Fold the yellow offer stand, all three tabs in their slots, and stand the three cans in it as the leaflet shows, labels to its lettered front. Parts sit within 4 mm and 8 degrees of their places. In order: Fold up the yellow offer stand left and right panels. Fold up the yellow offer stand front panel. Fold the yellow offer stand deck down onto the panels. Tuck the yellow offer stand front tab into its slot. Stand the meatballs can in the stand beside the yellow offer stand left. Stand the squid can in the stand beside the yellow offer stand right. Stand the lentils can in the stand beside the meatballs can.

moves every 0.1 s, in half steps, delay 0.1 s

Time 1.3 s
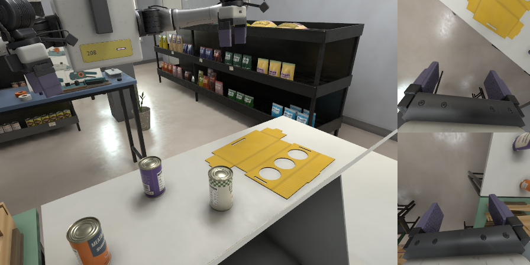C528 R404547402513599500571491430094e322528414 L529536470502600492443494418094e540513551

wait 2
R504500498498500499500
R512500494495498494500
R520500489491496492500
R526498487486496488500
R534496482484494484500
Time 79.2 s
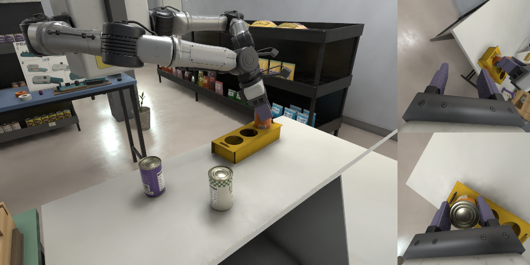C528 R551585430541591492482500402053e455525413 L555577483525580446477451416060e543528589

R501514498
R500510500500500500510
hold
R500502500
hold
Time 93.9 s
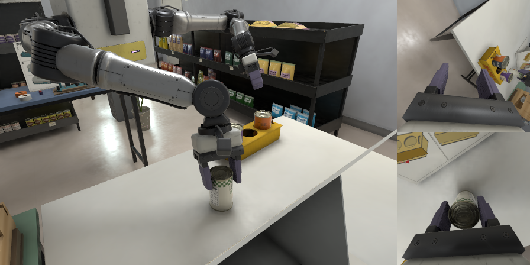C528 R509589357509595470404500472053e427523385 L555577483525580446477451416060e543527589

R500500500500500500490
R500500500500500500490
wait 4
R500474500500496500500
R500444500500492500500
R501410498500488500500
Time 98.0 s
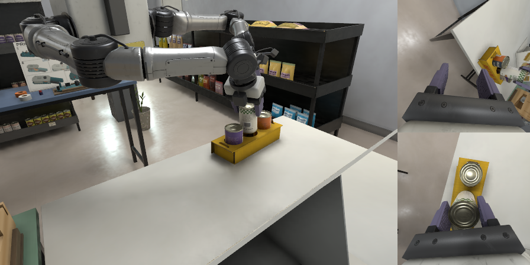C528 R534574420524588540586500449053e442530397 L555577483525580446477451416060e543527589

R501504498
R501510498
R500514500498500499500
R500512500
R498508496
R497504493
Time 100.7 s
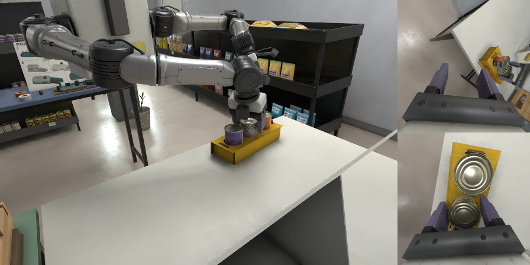C528 R536588421516595527586500449063e448533404 L555577483525580446477451416060e543527589

R500484500
R500466500
R500454500
R494448501500502500513
R473440503500508500500e475454466
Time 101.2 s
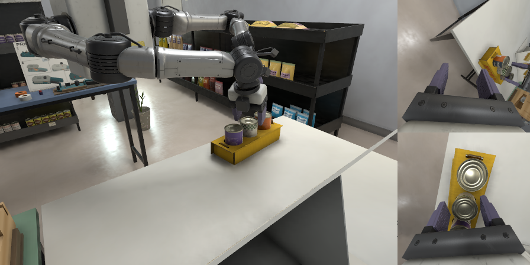C528 R535579422516595526586500448063e447528402 L555577483525580446477451416060e543527589

R445438509500514500500
R419452512501522498500
R401472517501526498500
R396482520501528498500
R400484521502528497500
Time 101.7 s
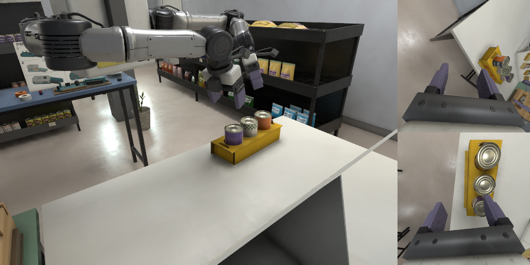C528 R514568425523595522573498432076e428517385 L555577483525580446477451416060e543527589

R411484516502524497500
R425486514503520499500
R442492511502516501500
R457494509502512501500
R477496506
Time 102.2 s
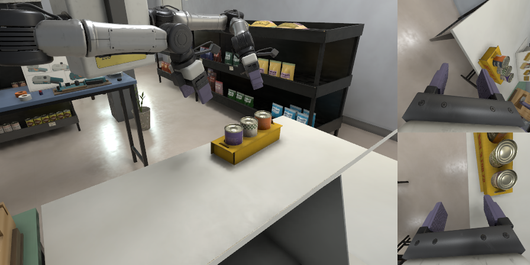C528 R496565429528594519560498420076e413512378 L555577483525580446477451416060e543527589

hold
hold
hold
hold
hold
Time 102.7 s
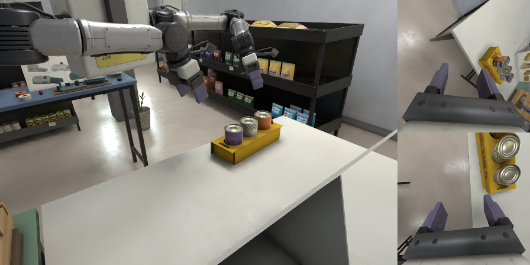C528 R495565429528594519560498420076e413512377 L555577483525580446477451416060e543527589

hold
hold
hold
hold
hold
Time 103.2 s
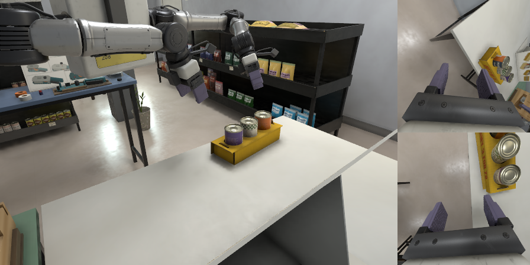C528 R495565429528594519560498420076e413512377 L555577483525580446477451416060e543527589

done
